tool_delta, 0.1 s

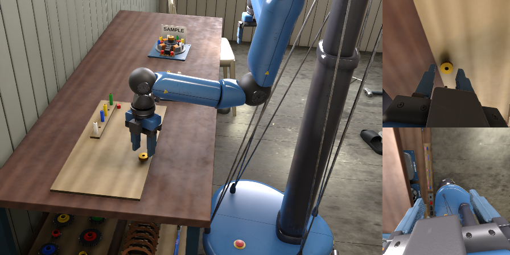R 304 676 1756, 0 100 0, 99 0 12, 94. L -104 732 981, 0 100 -1, -86 1 52, 44. Base. Camera 783, 3 55 83, 100 -5 0

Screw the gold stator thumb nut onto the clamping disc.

R500500500 L500501517 B500500500
